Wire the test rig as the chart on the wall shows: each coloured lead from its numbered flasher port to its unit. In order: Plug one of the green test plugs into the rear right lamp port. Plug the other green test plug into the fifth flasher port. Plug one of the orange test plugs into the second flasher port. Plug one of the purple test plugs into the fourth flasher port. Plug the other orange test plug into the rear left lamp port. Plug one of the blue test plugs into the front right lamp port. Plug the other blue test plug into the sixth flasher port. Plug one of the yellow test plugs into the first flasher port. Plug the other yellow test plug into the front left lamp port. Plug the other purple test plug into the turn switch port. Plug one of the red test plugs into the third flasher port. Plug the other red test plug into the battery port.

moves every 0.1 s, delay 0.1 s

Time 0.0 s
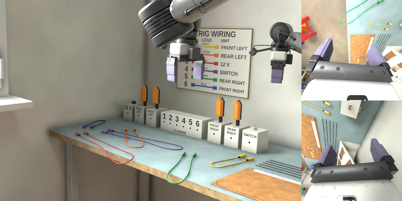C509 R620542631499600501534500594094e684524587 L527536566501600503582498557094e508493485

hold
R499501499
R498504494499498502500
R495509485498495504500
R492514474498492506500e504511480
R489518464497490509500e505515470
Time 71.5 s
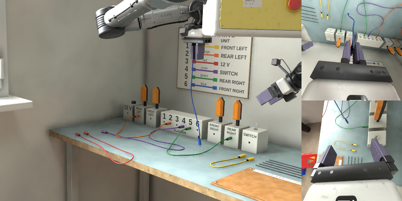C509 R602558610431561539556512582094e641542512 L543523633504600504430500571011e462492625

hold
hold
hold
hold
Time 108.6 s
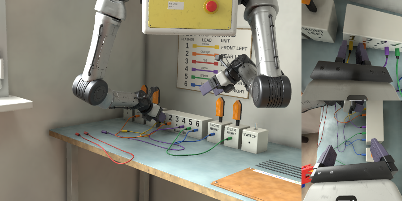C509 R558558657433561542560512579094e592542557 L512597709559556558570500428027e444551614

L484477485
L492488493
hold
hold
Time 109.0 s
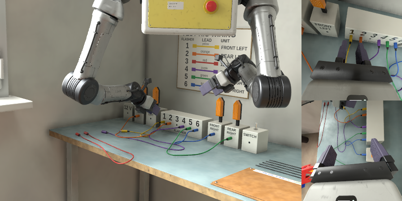C509 R558558657433561542560512579094e592542557 L506588702559556558570500428027e438549606

hold
B503503502
B511511507
L499500501 B523522514
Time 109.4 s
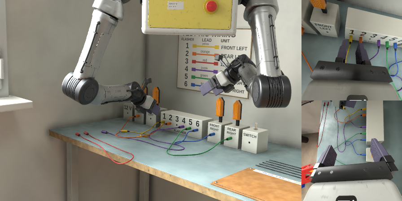C509 R558558657433561542560512579094e592542557 L506588703559556558570500428027e437549607

B532531519
B535534520
B531530518
B522521513
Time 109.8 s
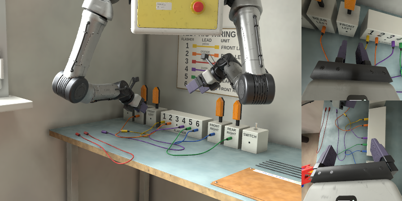C509 R543558671431561539556512582094e583542572 L489588714556556561573500432027e426549614

B510509506
hold
hold
hold
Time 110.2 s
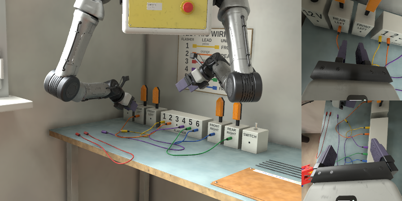C509 R536558677430561537554512583094e577542580 L480588719555556562575500434027e419549618

hold
hold
hold
hold
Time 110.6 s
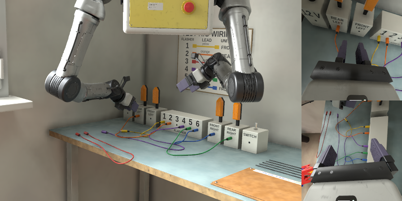C509 R536558677430561537554512583094e578542579 L481588718555556562575500434027e420549617

hold
hold
L501499500
L503497502502500498500
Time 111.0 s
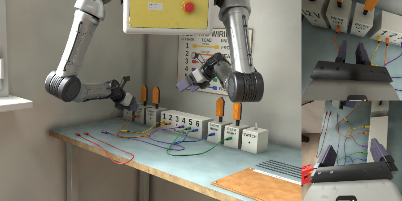C509 R536558677430561537554512583094e578542579 L481588718555556562575500434027e420549617

L507494504504499495500
L510490506505498493500
L512486507507497491500
L513482509509496489500e509503499
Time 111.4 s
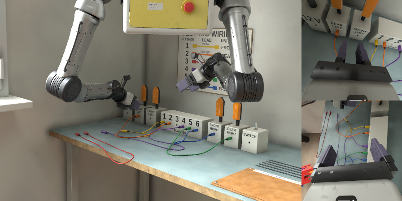C509 R536558677430561537554512583094e578542579 L484586720557550565576499435027e421550617

L513479510510494487500e512504498
L513476512511492485500e513504499
L510474514512490484500e513504500
L506473515512487483500e514504500
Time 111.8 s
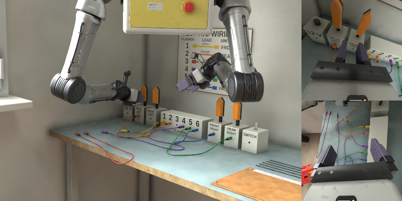C509 R536558677430561537554512583094e578542579 L489577724558529576580493441027e425551617

L501473515512484483500
L496474514511481483500e517504500
L490478512509478483500e517504500
L483483511507476484500e518504500
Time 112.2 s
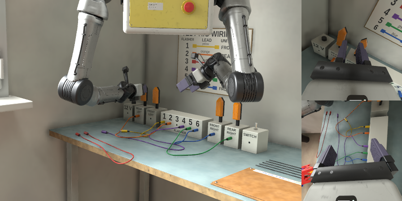C509 R536558677430561537554512583094e578542579 L490566731543501590589481458027e432553617

L479488508505473485500e520504500
L476495505502471486500e521503500
L475504500498470486500e521503500
L474511495494469488500e522502501
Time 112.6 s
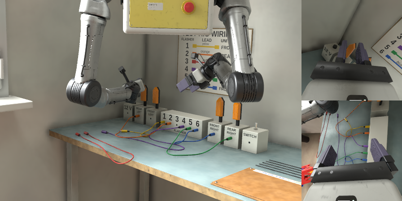C509 R536558677430561537554512583094e578542579 L481561734504488599592463492027e440555617

L476517490490469489500e522502501
L479523485487470490500e523501501
L484527479484471491500e523501501
L489528474481473492500e522501501
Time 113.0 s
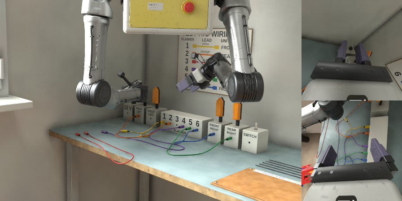C509 R536558677430561537554512583094e578542579 L471567730460504592579450537027e449555617

L494529471480475493500e520500502
L499528469478478493500e519500502
L504525468478481494500e518499502
L507522468478484494500e517499501
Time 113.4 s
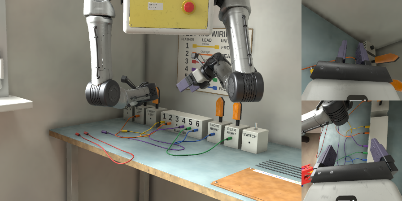C509 R536558677430561537554512583094e578542579 L468580718432533566553460575027e457556618

L509518469479486495500e515498501
L510515471481488495500e514499501
L511511475483491496500e511499501
L510508479485493497500e509499501
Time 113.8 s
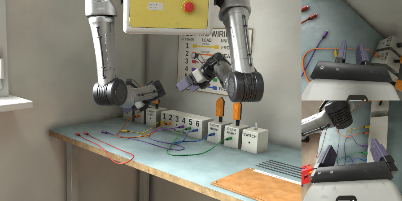C509 R536558677430561537554512583094e578542579 L472588704425555537533482593027e464555618

L508506483488494497500e507499501
L506504488492496498500e505499501
L504502492495498499500
hold
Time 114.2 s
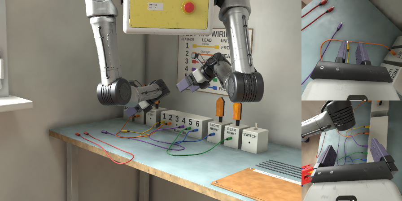C509 R536558677430561537554512583094e578542579 L476591697425563520524498597027e467555619

hold
hold
hold
L499512501500497503500
L497524502501495506500
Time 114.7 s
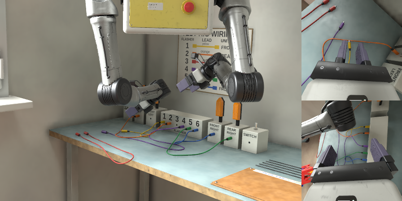C509 R536558677430561537554512583094e578542579 L476591696425564519524500597027e467554618

L495530503502495507500
L493529502501496505500
L492524502
L493518501500499501500
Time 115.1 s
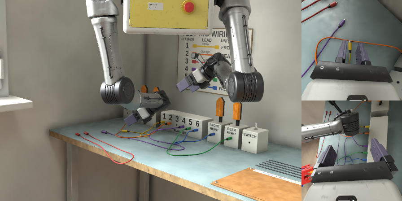C509 R536558677430561537554512583094e578542579 L474602697419557514517500599027e470554624

L494513501
L496510501
hold
hold
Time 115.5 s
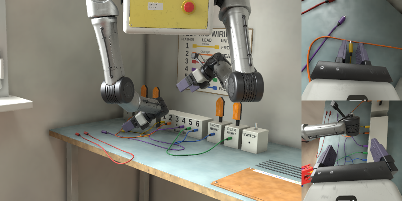C509 R536558677430561537554512583094e578542579 L472608697418556513516500599027e469554626

hold
hold
L500500500500500500473
hold
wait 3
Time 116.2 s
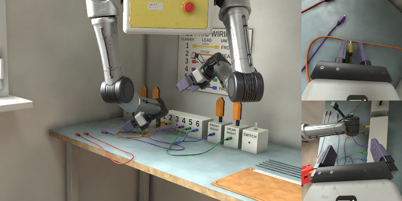C509 R536558677430561537554512583094e578542579 L471609697418556513516500599027e469554626

hold
hold
hold
L500494500
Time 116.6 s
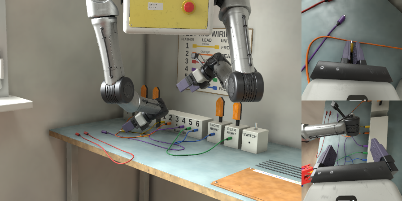C509 R536558677430561537554512583094e578542579 L471609697418556513516500599011e469554626

L500483500
L500470501500503500500
L501458503500507500500e495501484
L502460506500514500500e494501481
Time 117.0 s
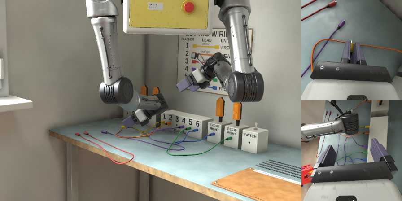C509 R536558677430561537554512583094e578542579 L472602698419556515518500598011e468554624

L503472510500524500500e483502482
L504485513500531501500e469503486
L505494513501533501500
L506499512501534500500
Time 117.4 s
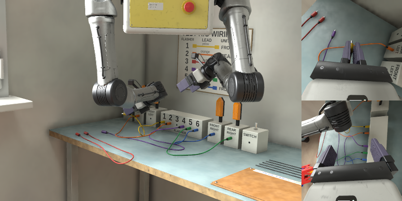C509 R537558677430561537554512583094e578542579 L473589701427557539548500588011e461555616

L507501511500534500500
L507501510500534500500
L508501511500534500500
L508500510500534499500
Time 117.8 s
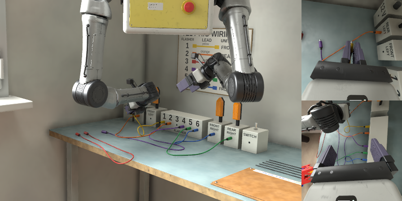C509 R536558677430561537554512583094e578542579 L476589706454556569584500555011e443555614

L508500509500534499500
L508501508500534500500
L508501508500534500500
L508500507500533499500
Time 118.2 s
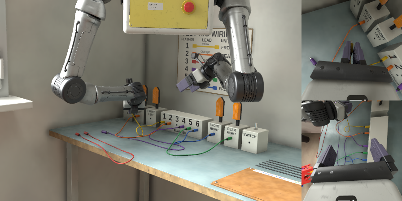C509 R536558677430561537554512583094e578542579 L480589710493556582600500509011e423550618

L508500507500534499500
L510502508500534499500
L512505510500534500500
L516511514500531500500
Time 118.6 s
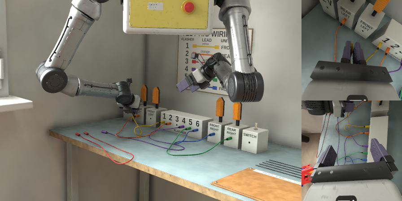C509 R536558677430561537554512583094e578542579 L484590713533556576592500461011e405541631

L520519520500526500500
L522521521499517500500
L519518519499508500500
L512513512
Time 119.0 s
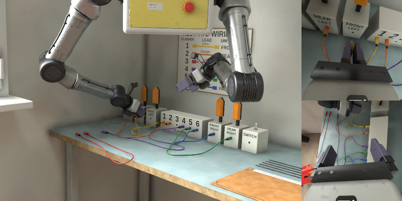C509 R536558677430561537554511583094e578542579 L491596720558556559571500430011e403535652

L504506505500500500500
hold
hold
hold
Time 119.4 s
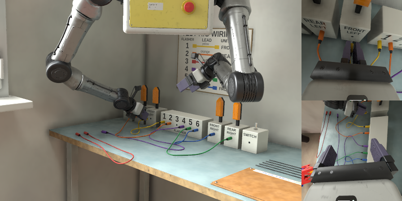C509 R536558677430561537554512583094e578542579 L494600723559556558570499429011e407536655

L503501501500503500500
L505502503501505500500
L505502505501504500500
L504501504
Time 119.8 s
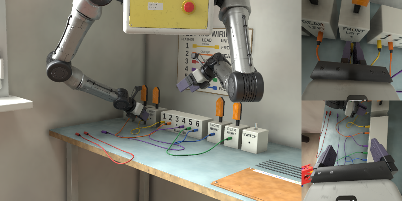C509 R536558677430561537554512583094e578542579 L495600724561556556567500426011e408535657

L503500503
L504499504
L504499505
L505499505
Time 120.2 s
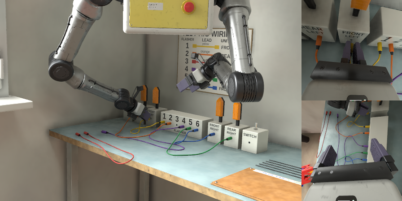C509 R536558677430561537554512583094e578542579 L497600725562555555566500425011e409535659

L506498505
L508498507500500500500
L510497509
L511496510
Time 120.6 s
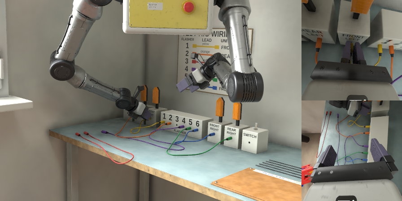C509 R536558676430561537554512583094e578542579 L498600726562557555567500425011e410534662

L511496509
L509497507
hold
hold
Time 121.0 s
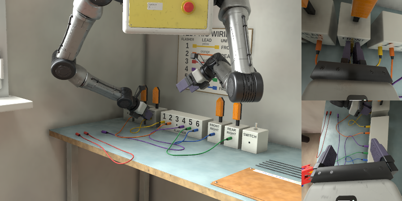C509 R536558676430561537554512583094e578542579 L499600727561558555567500425011e411534664

L505498503
L502500500
L500500499
L499501497
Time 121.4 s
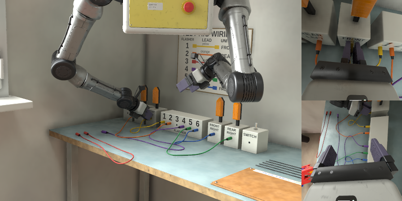C509 R536558677430561537554512583094e578542579 L499600727561557555567500425011e411534663

hold
hold
hold
L499501497500500500516
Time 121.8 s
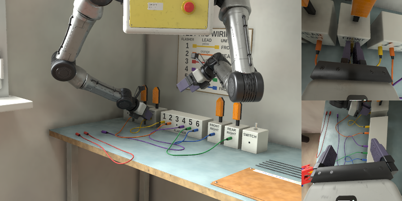C509 R536558677430561537554512583094e578542579 L499600727562555556567500425011e411535661

hold
hold
hold
hold
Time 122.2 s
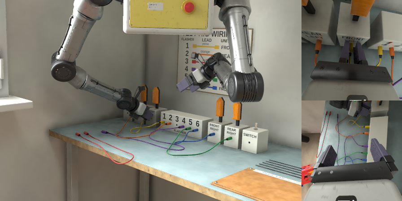C509 R536558677430561537554512583094e578542579 L499600727562555556567500426020e411535661

hold
L495493496
L486482487
L476476479499495500500
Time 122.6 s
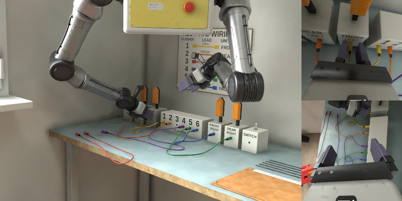C509 R537558677430561537554512583094e578542579 L497598725562555556567500426027e409535660

L470475473499487501500
L470481473499478501500
L471491476499471501500
L473498481498467501500e512524441
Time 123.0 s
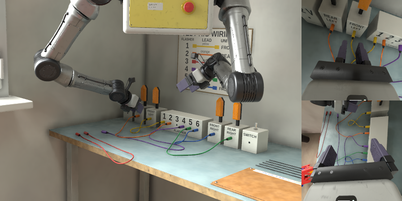C509 R536558677430561537554512583094e578542579 L485589714547557567582500442027e398534646

L475501483498465501500e521523447
L476502483498465500500
L477502483498465500500
L477502482498465500500
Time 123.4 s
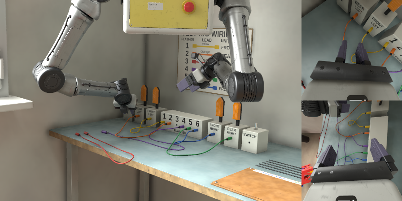C509 R536558677430561537554512583094e578542579 L475589707510560579599499488027e405542624

L477502482498465500500
L477502481498465500500
L477502480498465500500
L477503478498465499500
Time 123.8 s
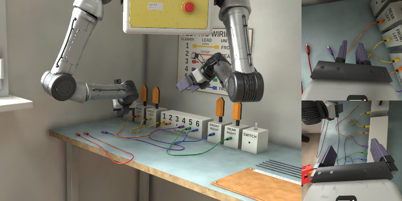C509 R536558677430561537554512583094e578542579 L465590699472563573593499537027e417548612

L477505476498465499500
L480510478498469499500
L484517483498475499500
L490517489499484499500
